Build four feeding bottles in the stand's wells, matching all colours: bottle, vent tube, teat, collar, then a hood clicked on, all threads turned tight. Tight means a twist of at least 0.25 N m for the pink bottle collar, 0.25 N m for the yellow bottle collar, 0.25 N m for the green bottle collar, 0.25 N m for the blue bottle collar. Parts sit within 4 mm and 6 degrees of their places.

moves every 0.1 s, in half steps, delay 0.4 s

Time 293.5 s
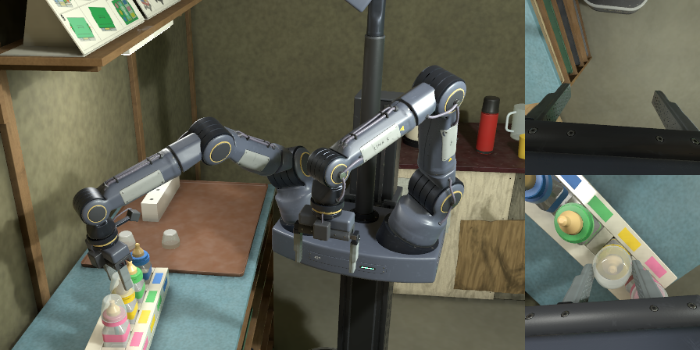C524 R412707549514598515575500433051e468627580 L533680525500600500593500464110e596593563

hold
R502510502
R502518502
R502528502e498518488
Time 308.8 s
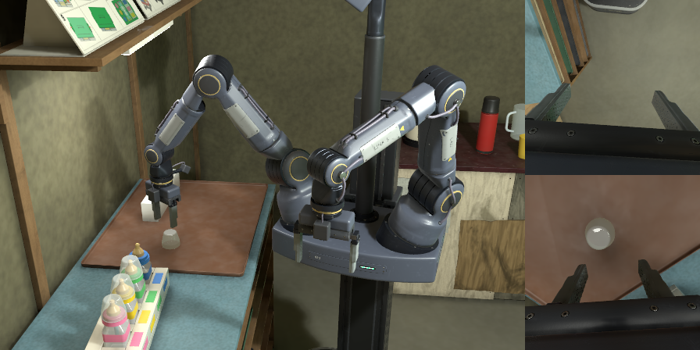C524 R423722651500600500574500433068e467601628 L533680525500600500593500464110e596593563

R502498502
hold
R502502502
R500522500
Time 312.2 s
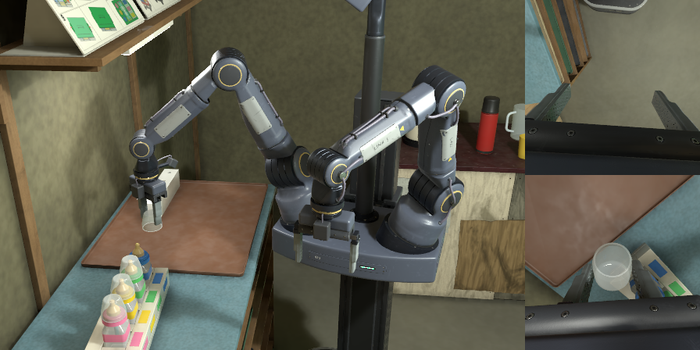C524 R418704621500600501574500433051e478594623 L533680525500600500593500464110e595593563

R493516430
R498556460
R498564484
R500550498
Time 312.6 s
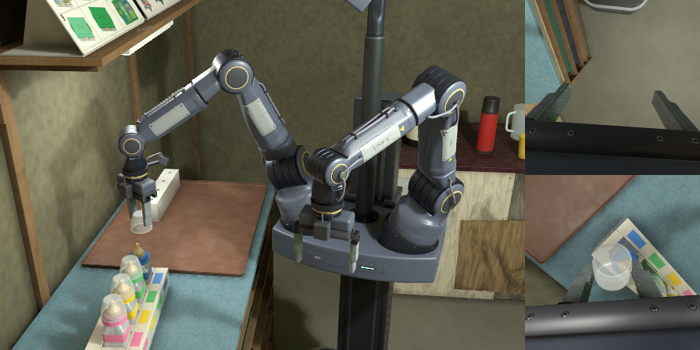C524 R415693599500600500574500433051e481594617 L533680525500600500593500464110e596593563

R502526502
hold
R504498501
hold
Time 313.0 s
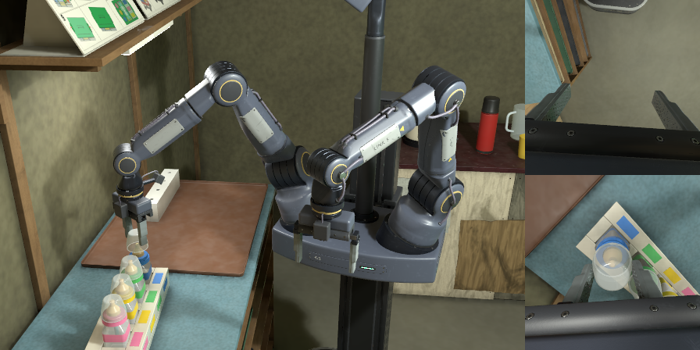C524 R413703591500600501574500433051e477599608 L532680525500600500593500464110e596593563

hold
R502500502
R502504500
R502506500
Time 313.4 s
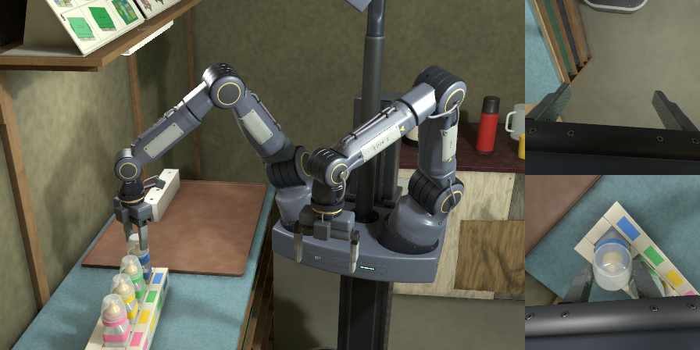C524 R414706591500600500574500433051e475601607 L533680525500600500593500464110e596593563

R502506502
R502506502
R502506502
R502506502
R502508502
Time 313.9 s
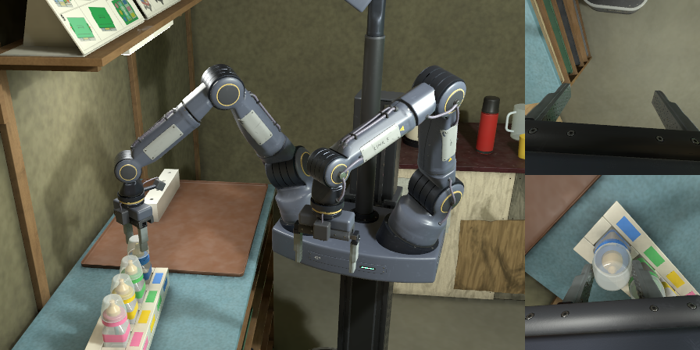C524 R413707591500600500574500433051e475601606 L533680525500600500593500464110e596593563

hold
hold
hold
R502508500
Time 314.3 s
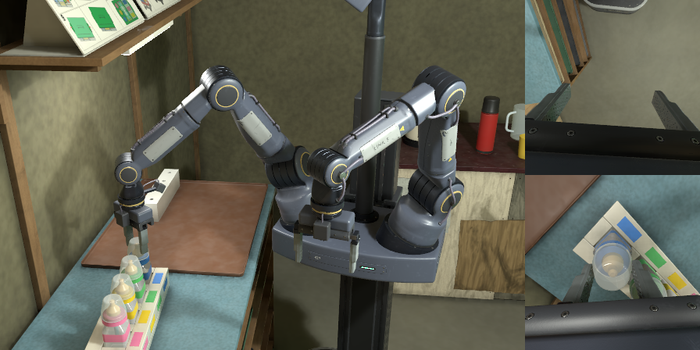C524 R413708591500600500574500433051e474602606 L533680525500600500593500464110e596593563

R502516500
R504524501
R504530501
R502530502
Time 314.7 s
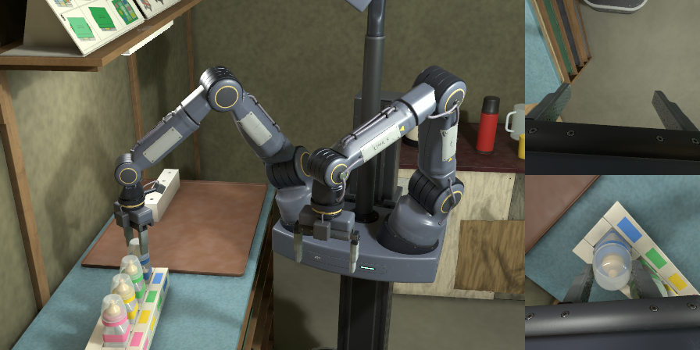C524 R413709591500600500574500433051e474602605 L533680525500600500593500464110e596593563

hold
hold
R504520501
R504510501
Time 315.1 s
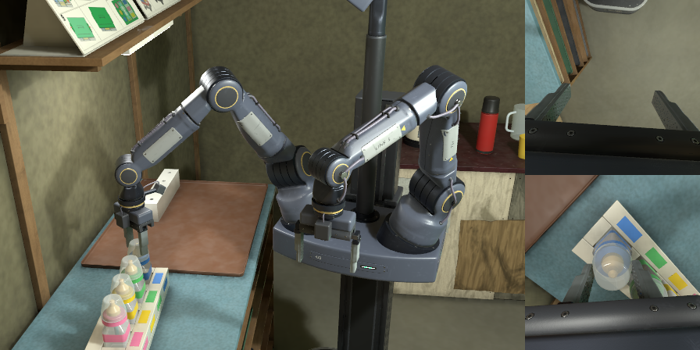C524 R413709591500600500574500433051e473603605 L533680525500600500593500464110e595593563

R502500502
R503492504e506496497
R505490503e505496495
hold
hold
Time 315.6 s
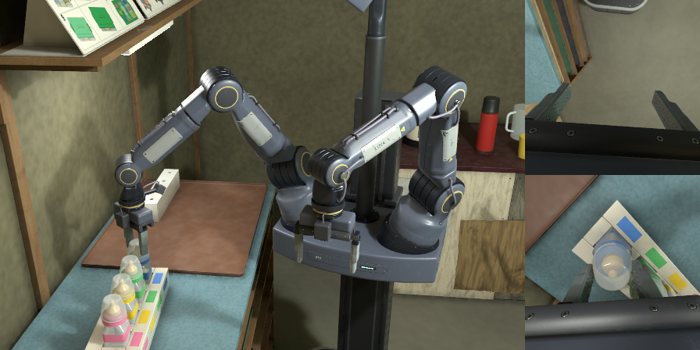C524 R413709591500600500574500433051e473602605 L533680525500600500593500464110e595593563

hold
R502500502
R502504502500500500518
hold
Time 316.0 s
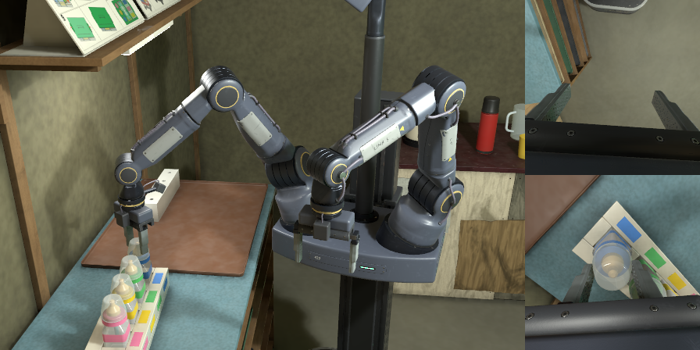C524 R414709591500600500574500433051e474602605 L533680525500600500593500464110e596593563

hold
hold
hold
R502498500
R502496500
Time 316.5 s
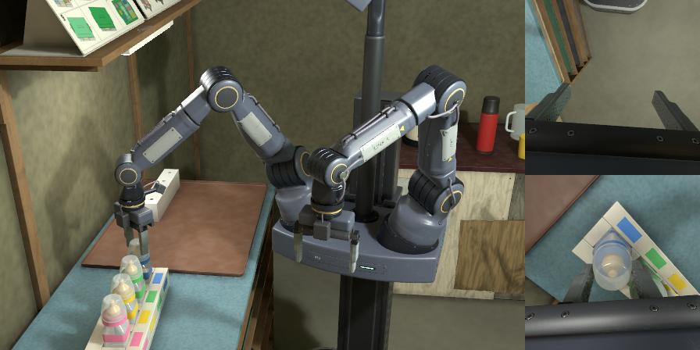C524 R414709591500600500574500433051e474602605 L533680525500600500593500464110e596593563

R502480502
R502460502
R502438502
R504420501
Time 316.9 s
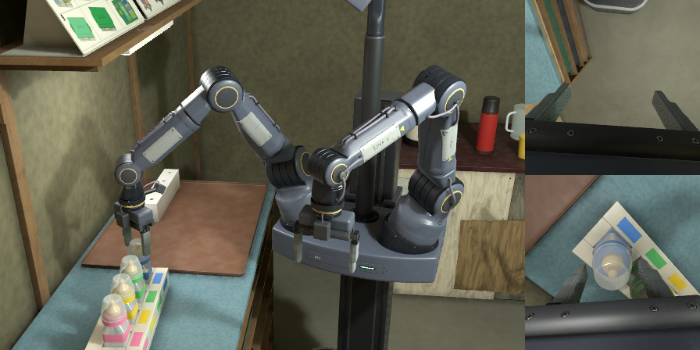C524 R413709591500600500574500433069e474602605 L533680525500600500593500464110e596593563

R515412506
R528416512
R547432519
R560448525
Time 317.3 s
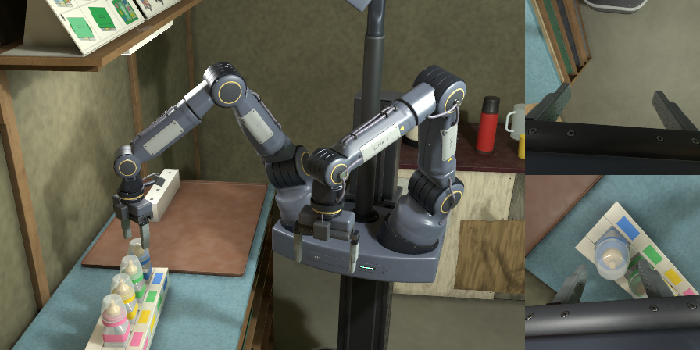C524 R413702591500600500574500433069e477599608 L533680525500600500593500464110e596593563

R554464524
R541478518
R522490509
hold
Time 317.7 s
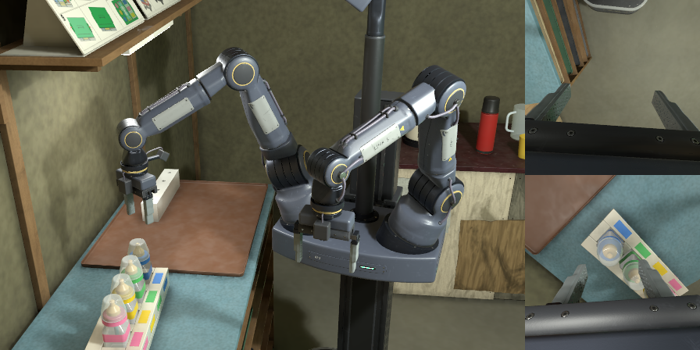C524 R419685593500600500574500433069e485592619 L533680525500600500593500464110e596593563

R502498502
hold
hold
hold
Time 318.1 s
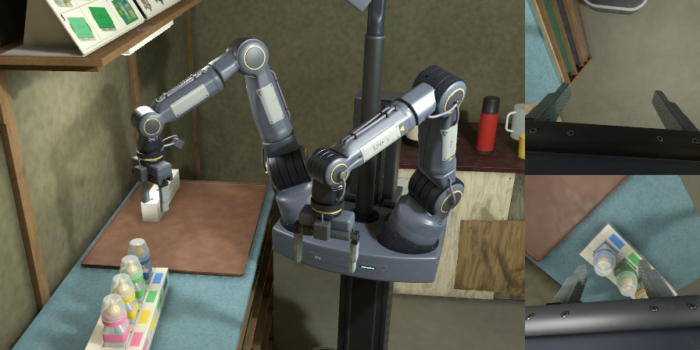C524 R427679597500600500574500433069e490588632 L533680525500600500593500464110e595593563

hold
hold
hold
hold
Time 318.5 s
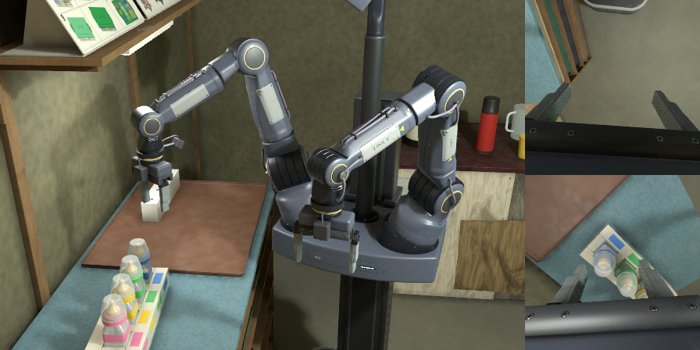C524 R427679597500600500574500433069e490588632 L533680525500600500593500464110e595593563

hold
hold
hold
hold
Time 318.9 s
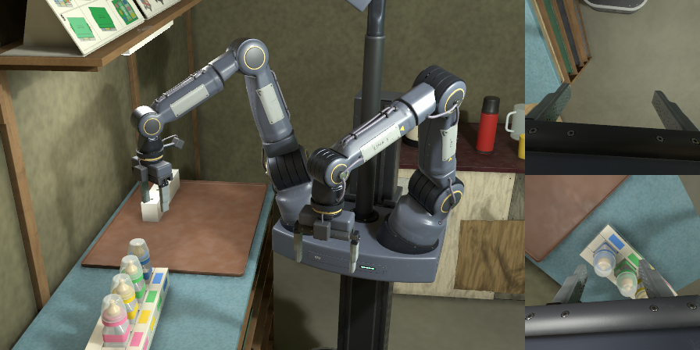C524 R427679597500600500574500433069e489588632 L533680525500600500593500464110e595593563

done
